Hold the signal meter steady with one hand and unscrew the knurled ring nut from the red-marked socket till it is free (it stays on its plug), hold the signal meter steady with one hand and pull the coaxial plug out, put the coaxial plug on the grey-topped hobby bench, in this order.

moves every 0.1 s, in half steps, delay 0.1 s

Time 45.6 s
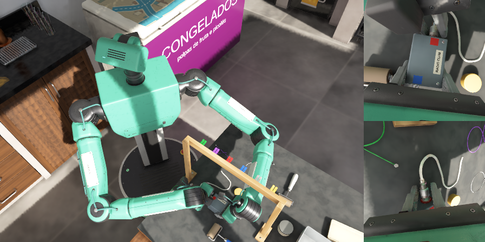C553 R509806373535583544553444564027e397775349 L522808357462586533565500576060e573769426

R502496502534502471473
R500498502505502495500
R496500501480500515500
R496504501457498537500
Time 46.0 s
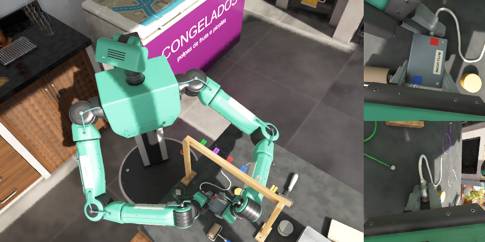C553 R510805373551560561539420546017e391787355 L522808357462586533564500576060e573769426

R494504499439500552500e567404462
R493504495430500559500
R491502493432500557500
R493500495446500545500
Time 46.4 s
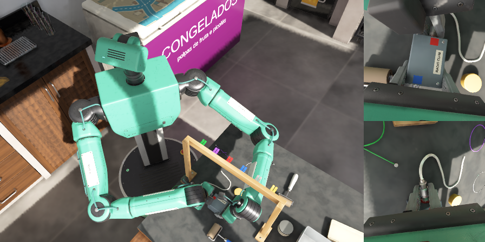C553 R509807372518596523561471573017e409762347 L522808357461586533565500576060e573769426

R493498497466500527510
R496498499494500503500
R501498504522500483500
R501498506545500463500
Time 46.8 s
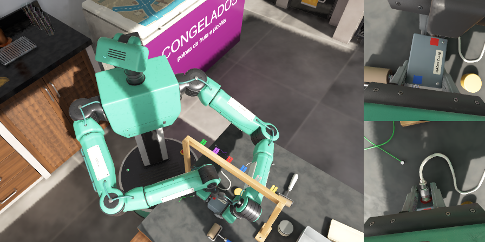C553 R508807371503600504564495577027e415757348 L522808357461586533564500576060e573769426

R503496510563498446500
R503494510570498439500
R503494508568500441500e426618544
R503494504552502456500e454594545
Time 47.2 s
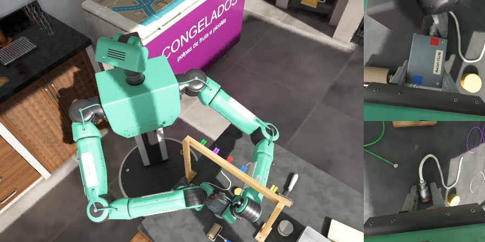C553 R509806373540578549550437560027e394781352 L522808357462586533565500576060e573769426

R501496504534502471473
R498498502507500493500
R496502501480500517500
R494504501455500539500
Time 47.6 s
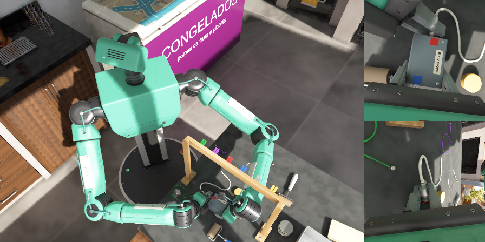C553 R510805373550562560540422548017e392785354 L522808357462586533564500577060e573769426

R492504499439500552500
R491504497432500557500
R489502496432500557500
R490500498446500545500
